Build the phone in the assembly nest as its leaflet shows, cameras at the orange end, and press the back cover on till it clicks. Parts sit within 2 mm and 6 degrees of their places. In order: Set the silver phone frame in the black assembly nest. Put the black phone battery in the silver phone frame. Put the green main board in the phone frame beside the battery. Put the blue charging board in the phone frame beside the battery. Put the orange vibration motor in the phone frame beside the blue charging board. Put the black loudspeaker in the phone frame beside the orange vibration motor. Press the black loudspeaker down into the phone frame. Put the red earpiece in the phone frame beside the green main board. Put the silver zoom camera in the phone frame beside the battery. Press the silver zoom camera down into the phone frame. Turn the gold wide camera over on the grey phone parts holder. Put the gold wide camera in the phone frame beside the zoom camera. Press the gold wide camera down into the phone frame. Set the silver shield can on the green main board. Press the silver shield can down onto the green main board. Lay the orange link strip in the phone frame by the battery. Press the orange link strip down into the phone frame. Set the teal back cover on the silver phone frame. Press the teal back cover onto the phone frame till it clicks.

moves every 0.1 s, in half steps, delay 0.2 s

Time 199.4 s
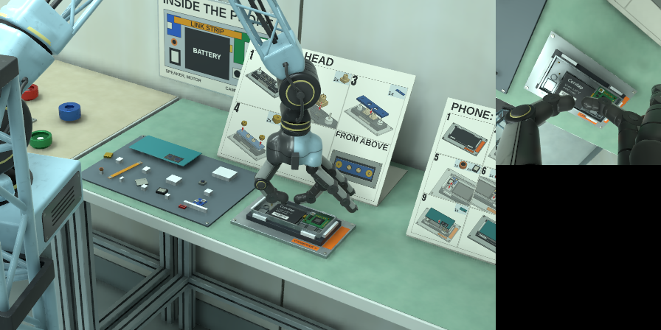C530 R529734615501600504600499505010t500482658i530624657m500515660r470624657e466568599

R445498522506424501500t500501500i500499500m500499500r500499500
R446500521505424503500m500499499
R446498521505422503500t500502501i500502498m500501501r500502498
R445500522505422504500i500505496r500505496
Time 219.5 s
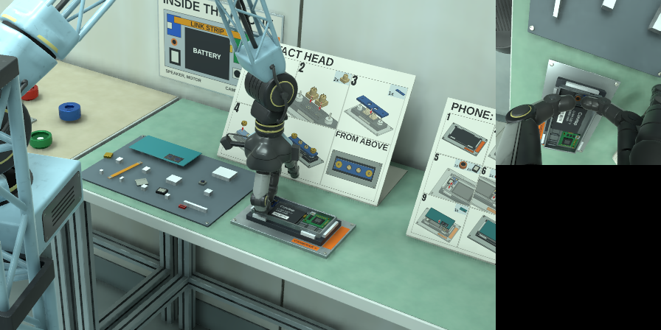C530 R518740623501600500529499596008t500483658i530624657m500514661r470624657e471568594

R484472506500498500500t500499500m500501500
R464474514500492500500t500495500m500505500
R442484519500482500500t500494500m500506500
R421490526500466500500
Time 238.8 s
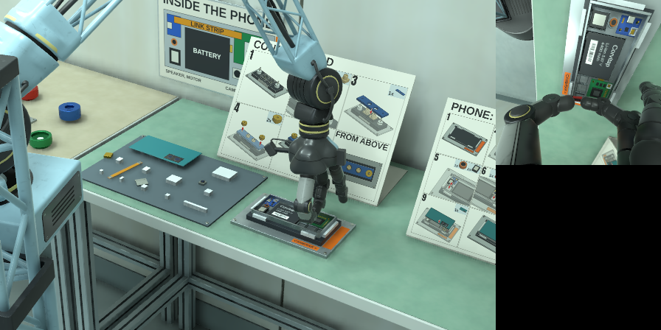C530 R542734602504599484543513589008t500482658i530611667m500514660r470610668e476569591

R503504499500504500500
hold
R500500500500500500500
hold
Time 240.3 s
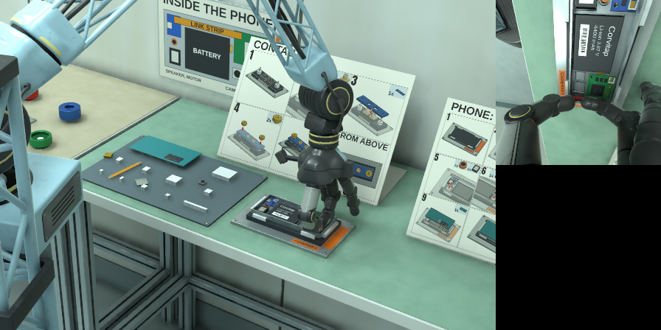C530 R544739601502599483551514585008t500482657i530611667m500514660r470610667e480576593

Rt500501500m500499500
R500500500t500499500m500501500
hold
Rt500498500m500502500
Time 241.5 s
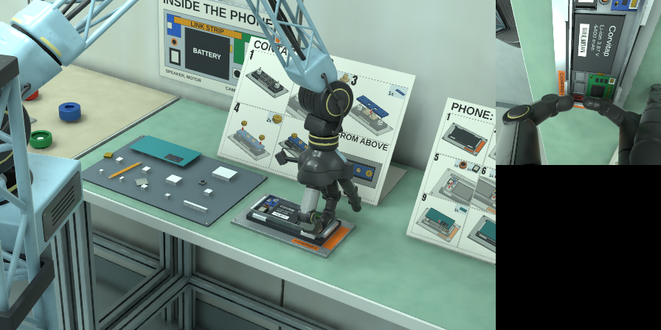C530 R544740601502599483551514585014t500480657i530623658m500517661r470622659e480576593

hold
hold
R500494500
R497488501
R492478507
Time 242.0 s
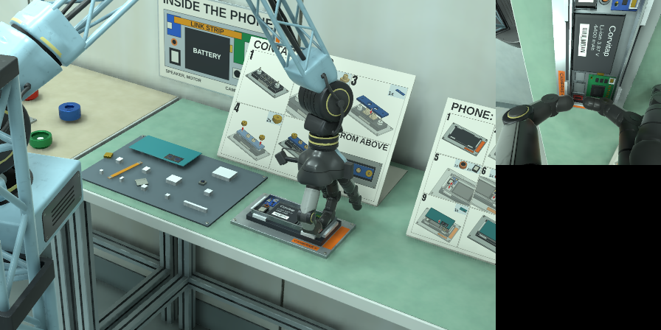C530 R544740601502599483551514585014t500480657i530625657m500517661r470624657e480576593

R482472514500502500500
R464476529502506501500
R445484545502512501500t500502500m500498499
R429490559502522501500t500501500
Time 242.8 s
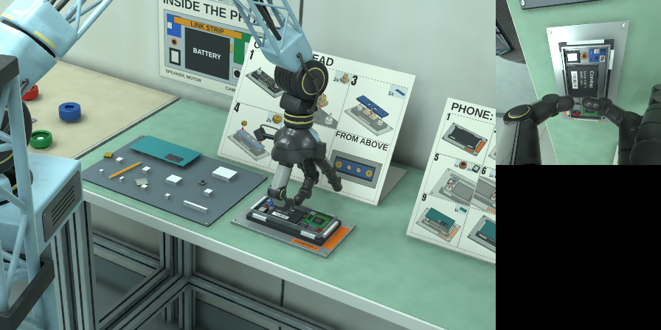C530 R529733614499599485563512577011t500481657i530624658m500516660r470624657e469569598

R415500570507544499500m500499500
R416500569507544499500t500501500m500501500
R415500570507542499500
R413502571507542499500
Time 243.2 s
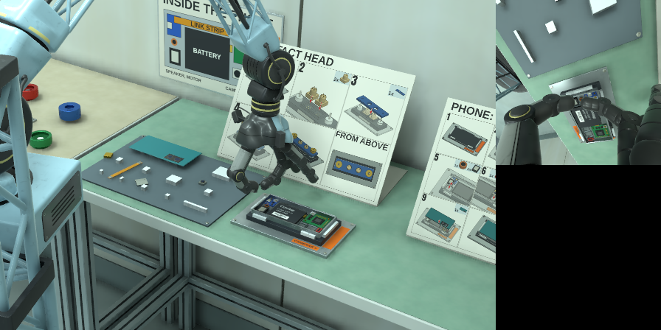C530 R511733628497600491584508554009t500482657i530624658m500514660r470624657e457567605

R416506569506544496500
R426510562506544496500
R436514551506542496500
R453520537504536495500
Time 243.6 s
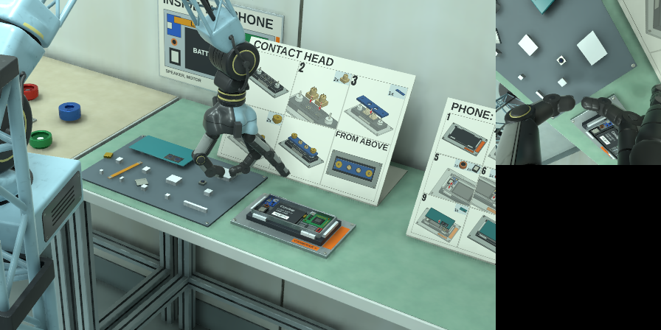C530 R494734643497600496597504525009t500483658i530624657m500515660r470624657e444566612

R466522526504528497500
R481520516503518499500
R493514505503510499500
hold
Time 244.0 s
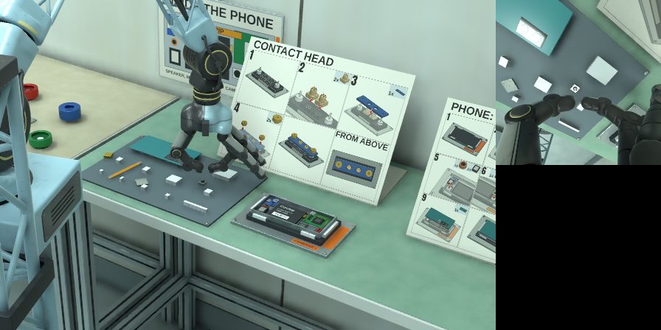C530 R483738652500600499600500498009t500483658i530624657m500515660r470624657e435569618

hold
hold
hold
hold
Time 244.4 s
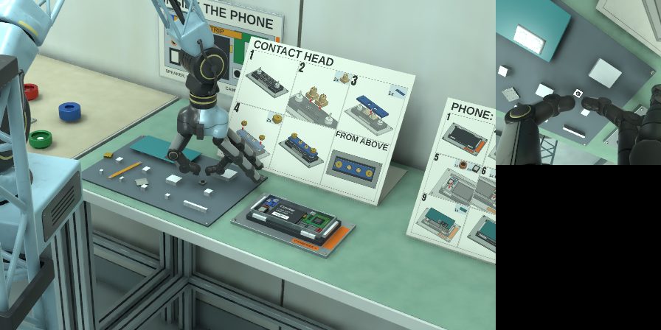C530 R482739653500600500600500494009t500483657i530624657m500515660r470624657e434570619

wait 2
R500508500
R500518500
R500522500
R500518500
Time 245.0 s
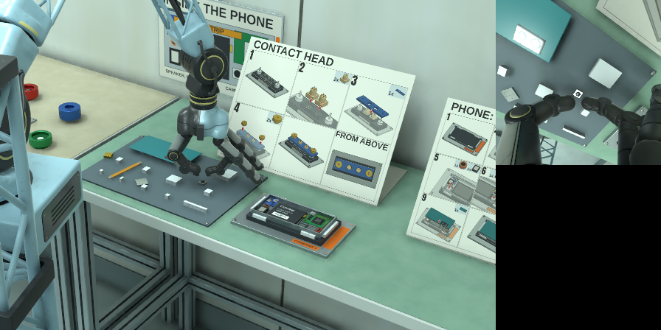C530 R482740652500600501600500494009t500483657i530624657m500515660r470624657e435570619

R501512498
R501508498
R500506500
hold
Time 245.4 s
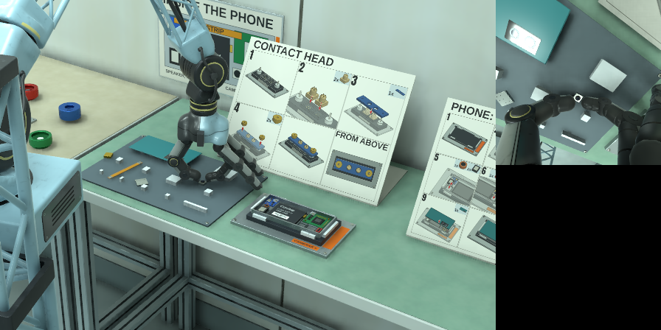C530 R482744652500600500600500494009t500483657i530624657m500515660r470624657e436573620

hold
Rt500501500m500499500
Rt500505500m500495500
hold
Rm500495500
Rt500499500m500499500
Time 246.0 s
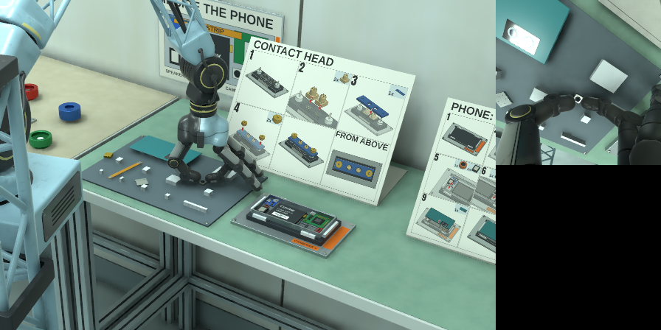C530 R482745653500600501600500494008t500483657i530624657m500515660r470624657e437573621

Rt500501499i500497502m500497498r500498502
Ri500493506r500494505
Rt500502499i500493506m500497498r500493506
Ri500494505r500492506
Ri500493505r500492506
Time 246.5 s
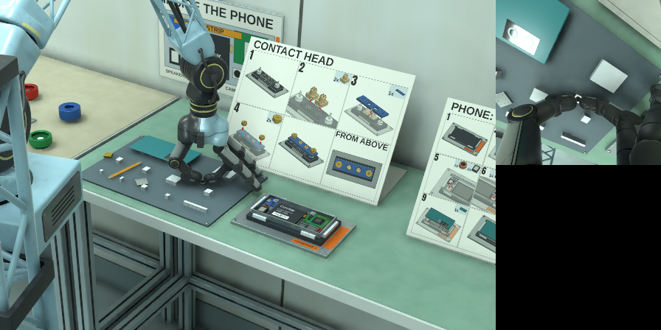C530 R482744653500600501600500494003t500485658i530622659m500512660r470623659e437573621

Ri500494504
hold
R500496500i500497502r500497502
R500488500
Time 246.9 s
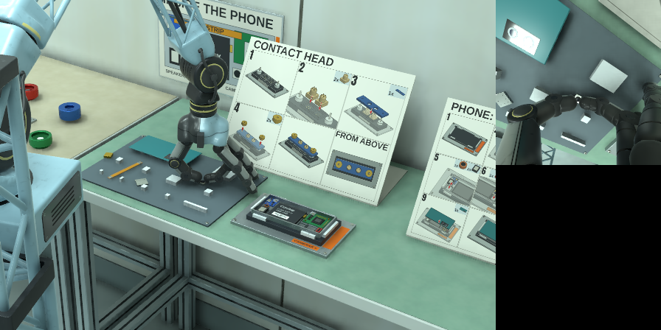C530 R482744653500600501600500494003t500485658i530613666m500512660r470613666e437573621

R501474498
R504462495
R519456483
R535456468e502472477
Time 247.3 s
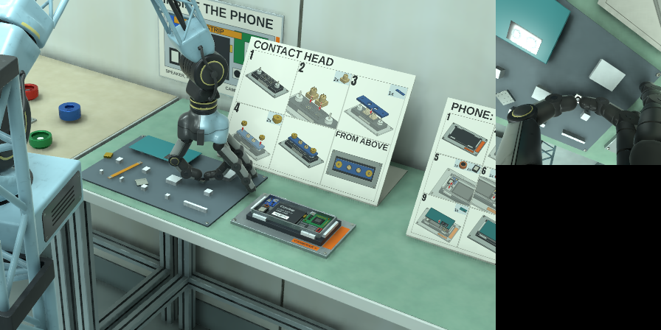C530 R482743652500600501600500494003t500485658i530611667m500512660r470611667e436571620

R556464452e520476472
R566474441e540482468
R576484434497498501500e554488466
R578492433e558494466
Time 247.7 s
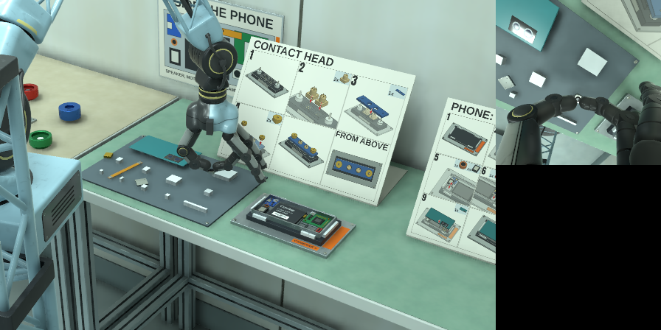C530 R489733647500600501600500494003t500485658i530611667m500511660r470611668e437565614

R578498433e558500466
R577500433e556500467
R577498433e556502467
R577500433501498498500e556504467
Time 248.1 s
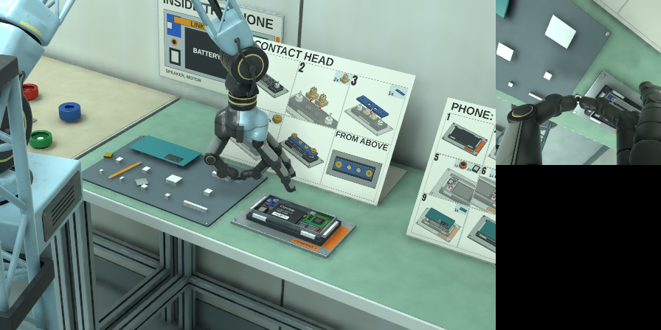C530 R505731633500600500600500495003t500485658i530611667m500511660r470611668e449564607

R578502431
R576504434
R568506442
R557508450500498500500
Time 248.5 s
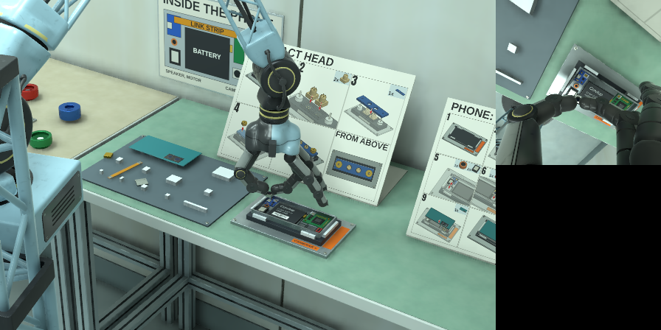C530 R521731619500600500600500496003t500485658i530611667m500511660r470611668e461564600

R543510461
R532512471
R519514484
R508510493
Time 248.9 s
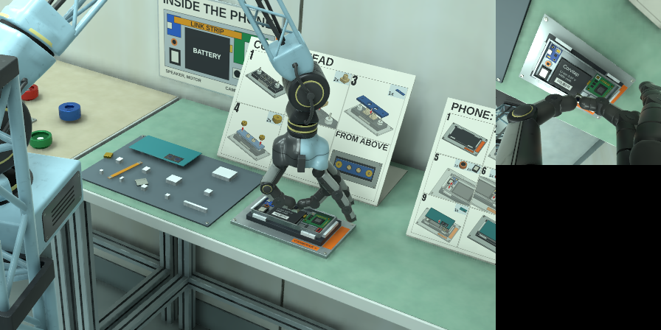C530 R533733608500600501600500497003t500485658i530611667m500511660r470611668e470567594

hold
R500500500
hold
hold
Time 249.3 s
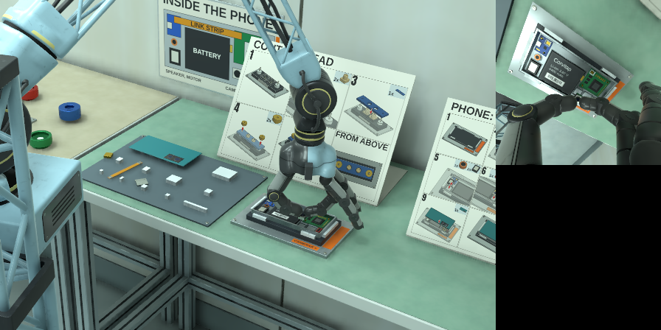C530 R536735606500600500600500497003t500485658i530611667m500511660r470611668e473569593

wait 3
R500508500500498504500
R500516500499498506500
R500520500499500506500
R497516501
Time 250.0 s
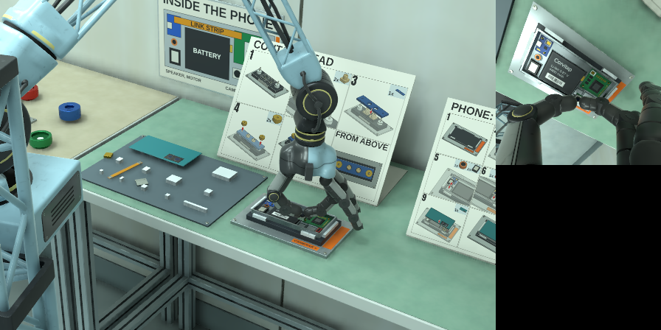C530 R536735606499600500600501497003t500485658i530611667m500511660r470611668e474569593

R498512499
R500508500
R500504500
R500502500m500498499
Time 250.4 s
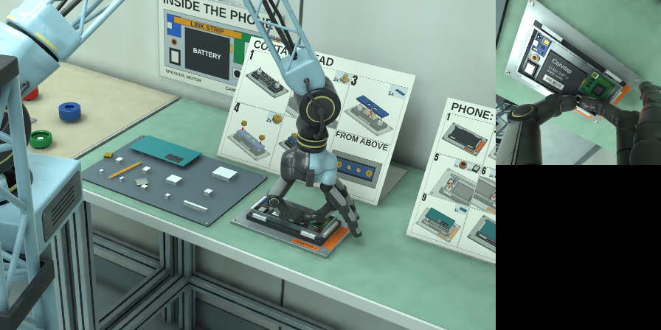C530 R536739606496600500600504497003t500485658i530611667m500511660r470611668e476572594

Rt500501500m500499500
Rt500499500m500501500
hold
Rt500498500m500502500
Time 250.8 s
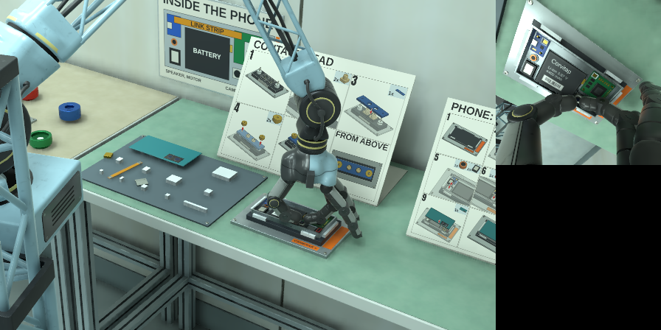C530 R536740606496600500600504497003t500485658i530611667m500512660r470611668e477573594

Rt500498500i500504497m500503500r500504497
hold
hold
hold
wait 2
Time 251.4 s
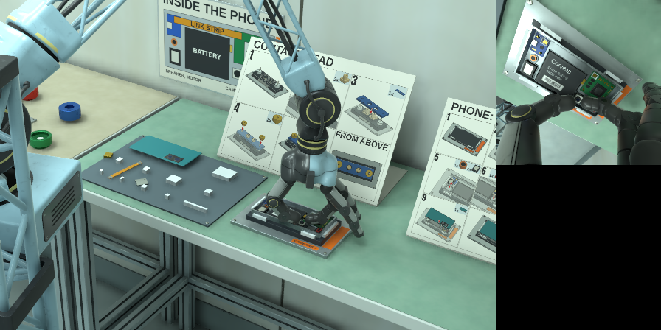C530 R536740606496600500600504497008t500483658i530615665m500515660r470615665e477573594

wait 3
R500498500
R500494500
R498490499i500503498r500503498
R496486500t500498500i500506496m500501500r500506496
R487488500501498507500t500497500i500507494m500503500r500508494
R480492499500498513500i500506495r500506495
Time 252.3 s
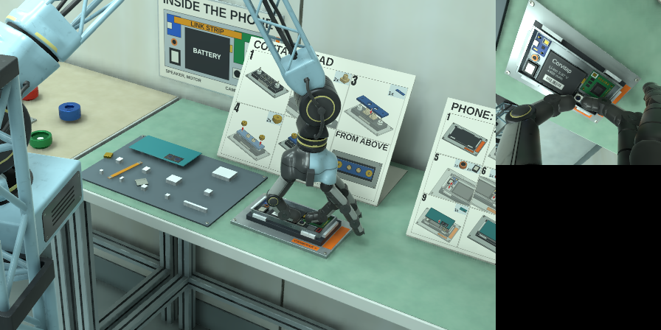C530 R536739606496600500600504497008t500483658i530615664m500515660r470615664e476572594

R481498498501500521500i500504496r500504497
R487502500501500525500i500503498
R494504499500500522500i500502499
R498506499500500513500r500501499
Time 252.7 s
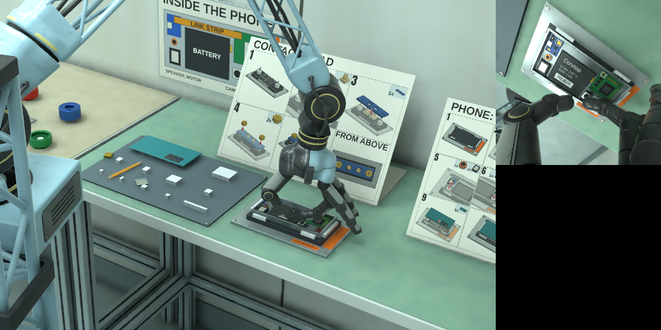C530 R532737606488599501599512498013t500481658i530623658m500517660r470623658e477571592

R498510499
R498516499
R500516500
R497514501
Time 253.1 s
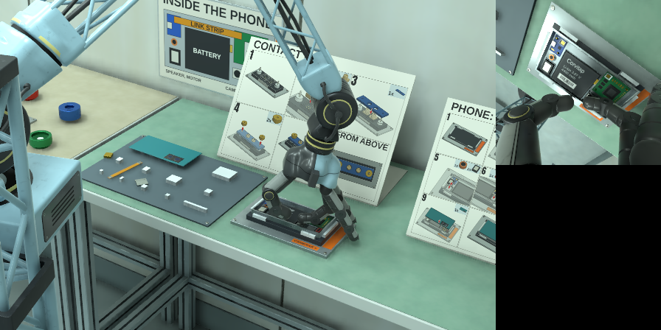C530 R531739606478597501597522498013t500480658i530625657m500517660r470625657e481575591

R496512500m500502503
R496512500499500502500m500503504
Rm500504505
Rm500505506
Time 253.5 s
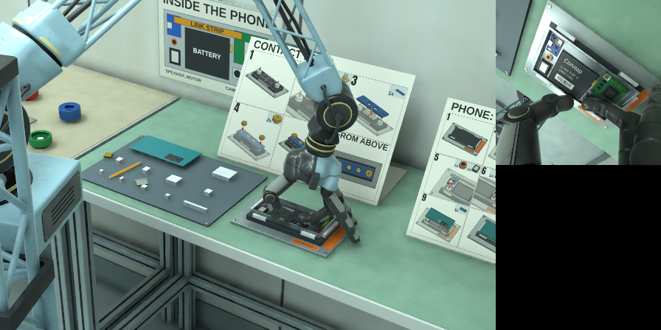C530 R531740606478598501598522498011t500480658i530625657m500515657r470625657e482576591

Ri500502498m500505506
Rm500506507
Ri500500499m500506507
Rm500507508
Ri500501499
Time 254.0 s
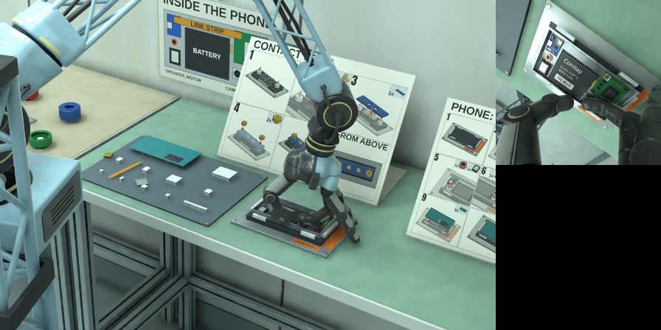C530 R532740606478598501598522498011t500480658i530625657m500515657r470625657e482576591

Ri500502498m500508508
Rm500509508
R494506499i500504496
R493500501i500503497m500510508
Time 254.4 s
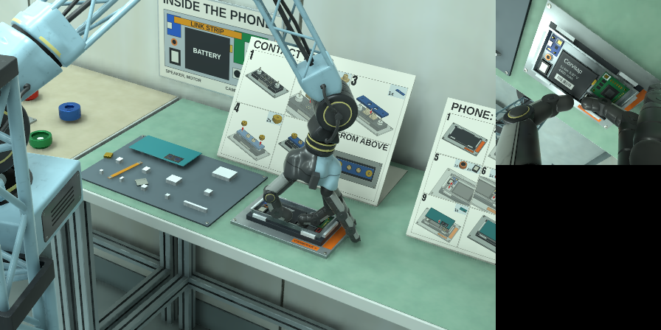C530 R532739606479598501598521498011t500480658i530622659m500515659r470625657e482576591

R493484501i500505495m500510507
R488470506m500509505
R469464523498496499500t500499500i500503497m500507502
R445468540496490498500i500503497m500497496
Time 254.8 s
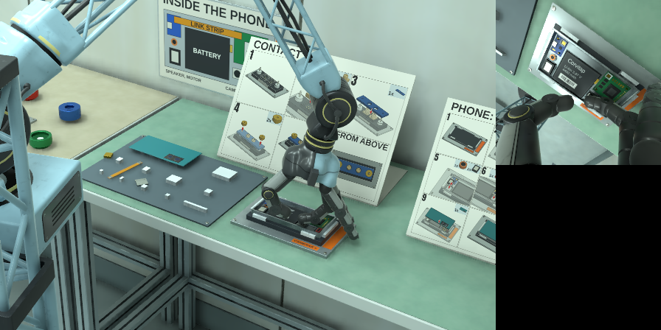C530 R531737606478598501598522498018t500480658i530621660m500522666r470625657e481575591

R421478558493480497500m500494494
R408488567489474495500i500503497m500494495
R402494571488468492500
R401498572489464490500i500503497
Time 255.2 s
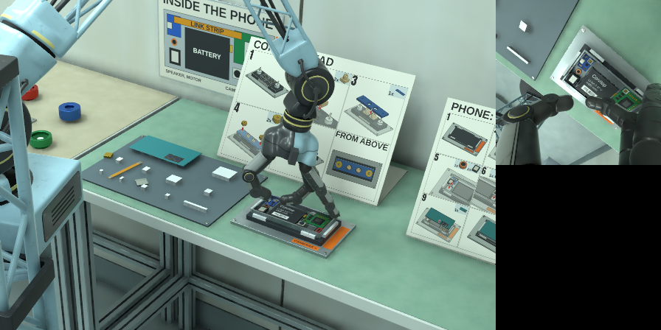C530 R521731613479598497598521504019t500480658i530620661m500522663r470625657e471569595

R403500569489462490500i500503497
R405500568489464490500i500503497
R404500567490464489500i500503497
R406500566491464487500i500503497
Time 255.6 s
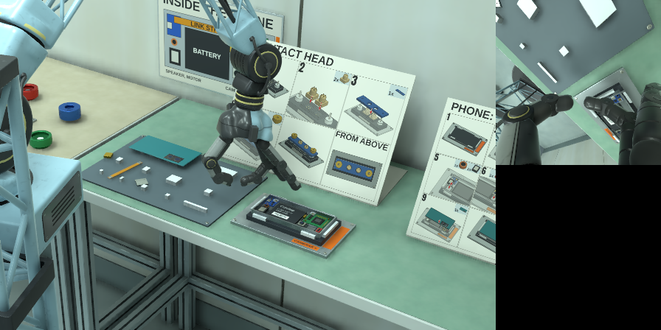C530 R498731629489598484594515530016t500480658i530619662m500519661r470625657e452566607

R404500565491464487500i500503497
R404502565493464488500
R406502566493464486500i500505496
R404500565493464486500
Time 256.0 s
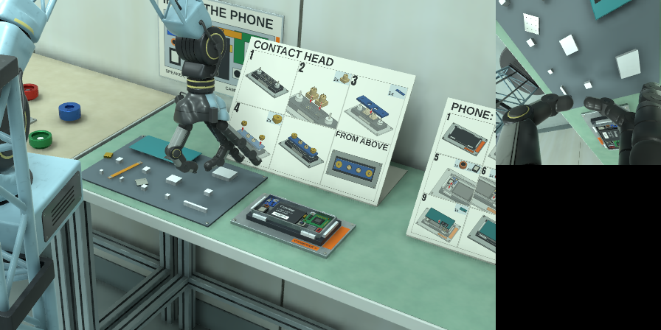C530 R482731641501597478586510550016t500480658i530616664m500519661r470625657e430566617

R402500566493464486500
R403500564496464485500i500505496
R402502566499464484500i500505496
R401502568499462484500
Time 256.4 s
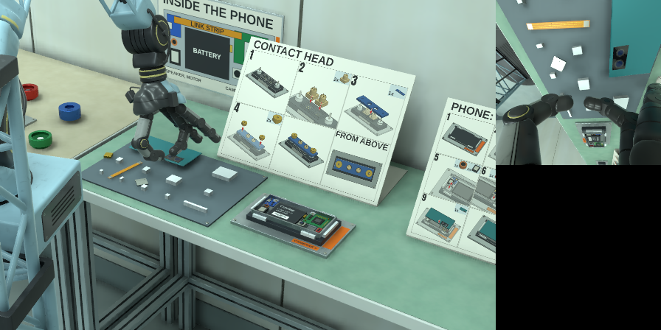C530 R462730654517595476571505570016t500480658i530620661m500519661r470625657e406568623

R402504566499462484500
R403508564499462484500
R410514559502462483500
R420524551503462484500
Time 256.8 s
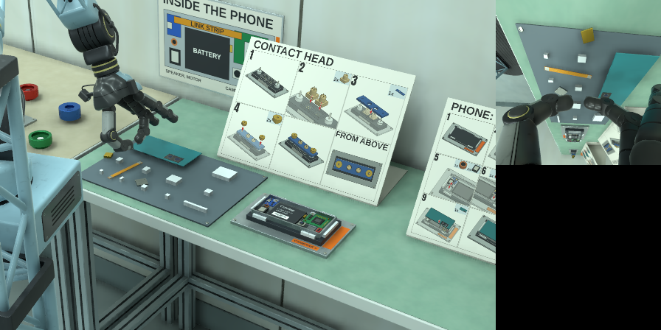C530 R442731668533592481550500587016t500480658i530624657m500519661r470625657e382572625

R440532538502466486500
R464536525503472488500
R481532511503480493500
R492520503503488495500
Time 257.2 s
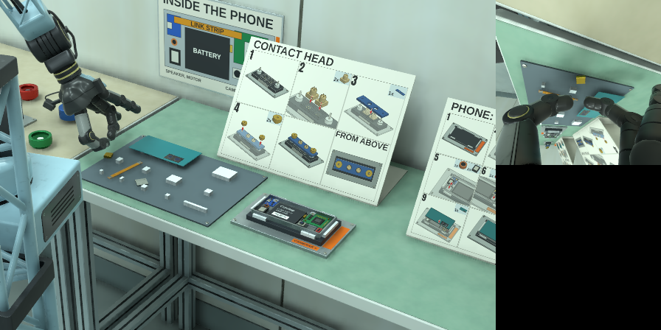C530 R426735680547588493525495597016t500480658i530625657m500519661r470625657e362580624

R500510500
hold
hold
hold
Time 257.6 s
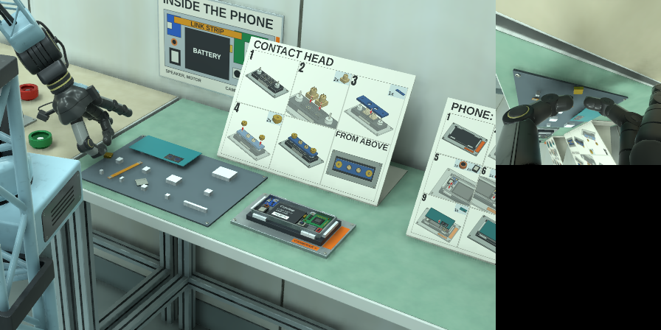C530 R424740681551586499515493599016t500480658i530625657m500519661r470625657e354586624

hold
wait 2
R503508499
R504516500
R506520501
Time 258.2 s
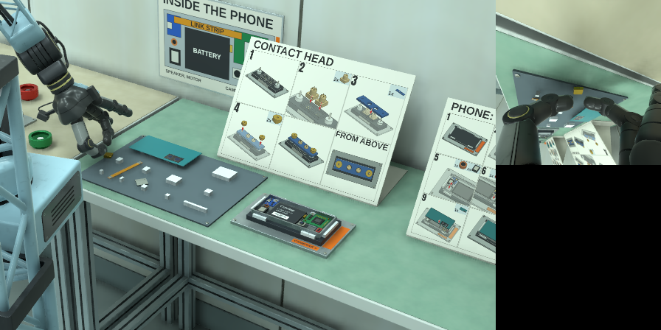C530 R424740681551586499515492599016t500480658i530625657m500519661r470625657e354586624

R504516502
R500512500
R500508500
hold
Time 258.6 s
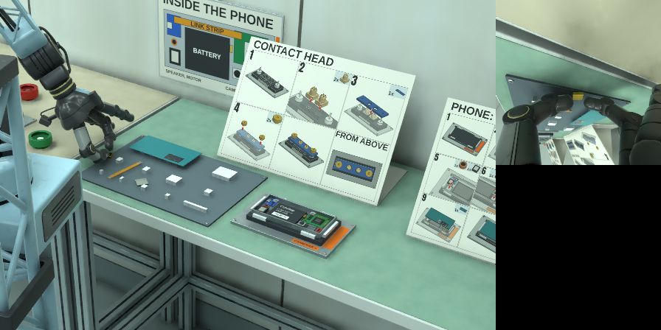C530 R425744682551586499515492599016t500480658i530625657m500519661r470625657e354588626

R500502500
R500502500t500501500m500498500
Rt500505500m500494500
hold
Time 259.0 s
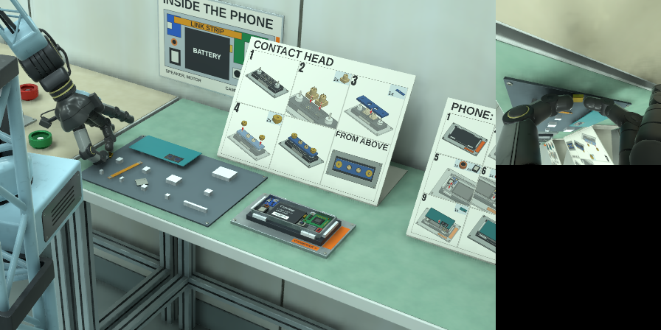C530 R424745682551586499515492599016t500480658i530625657m500519661r470625657e354589626

Rm500494500
Rt500500499i500499501m500498498r500499501
Rt500500498i500495504m500496497r500495505
Ri500494506r500493506
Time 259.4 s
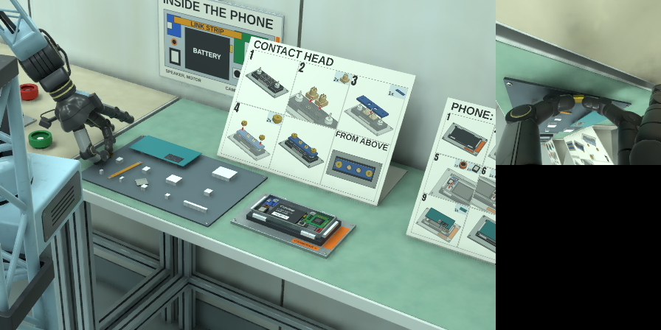C530 R424745682551586499515492599010t500482659i530625657m500516661r470625657e354589626

Rt500502498i500493506r500493506
Rt500503499i500492506m500497499r500495504
Ri500494504r500496503
hold
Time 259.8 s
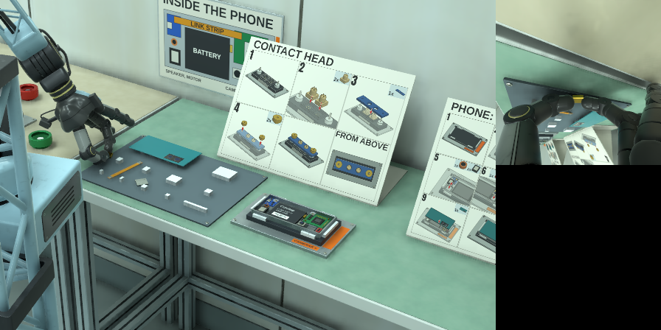C530 R424745682551586499515492599011t500481658i530619662m500515660r470619662e354589626

Ri500497502r500497502
R501498498t500502499r500497502
R501494498r500496502
R500488500
R500482500
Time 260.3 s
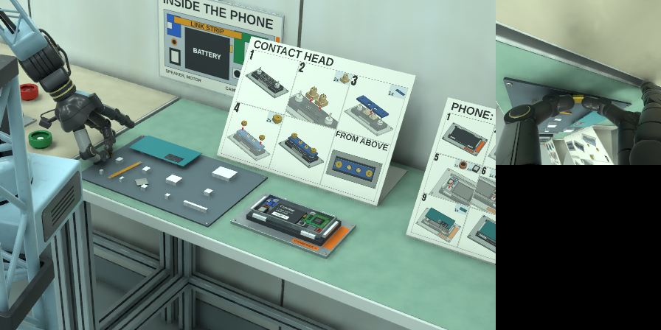C530 R424745682551586499515492599010t500482658i530612667m500515660r470614666e354589626

R504474497
R510470494
R519470487502506505500
R528474483506514512500
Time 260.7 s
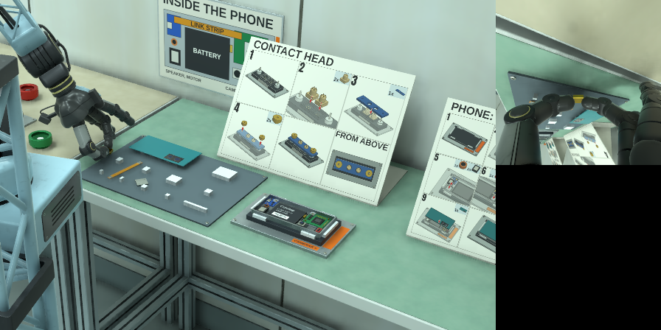C530 R425741681551586499515492599010t500482658i530611667m500515660r470611667e355586625

R540478477508524520500
R543484476514530527500
R540488477517536530500
R537492478517536528500
